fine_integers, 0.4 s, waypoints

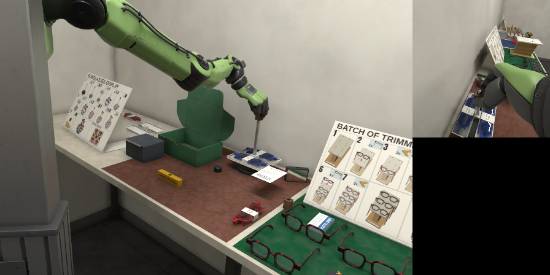R 432 -734 234, 34 -33 -88, -78 -63 -6, 10, tips 17 29 124, 16 62 125, 7 45 62, -10 43 56. Base. Camera -772 -302 578, 92 -18 -34, -16 -98 7
43194,-73437,23400,26094,-12705,6908,955,1663,2923,12418,1587,6242,12530,670,4514,6241,-1011,4276,5594,0,0,0

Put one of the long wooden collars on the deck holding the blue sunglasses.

43223,-73393,14594,26098,-12710,6907,0,1811,4864,11803,1868,4357,11851,670,4517,6233,-1018,4200,5658,-1,0,1
